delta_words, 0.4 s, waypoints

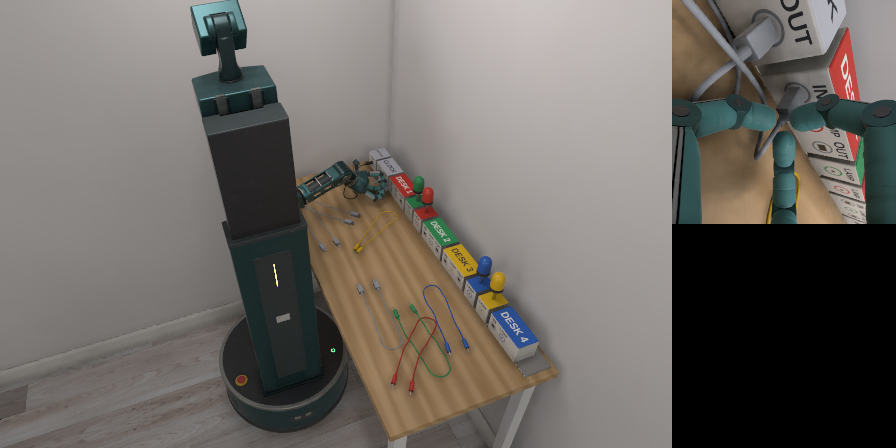R 139 1248 1588, 85 49 18, 47 -56 -68, 14, tips 0 -16 136, 12 7 137, -13 8 136. Base. Camera 1287, -3 67 74, 100 4 0

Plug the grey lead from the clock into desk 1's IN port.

R left 2 up 8 near 1 open 13t500491500i505503500m496502500 B500500500
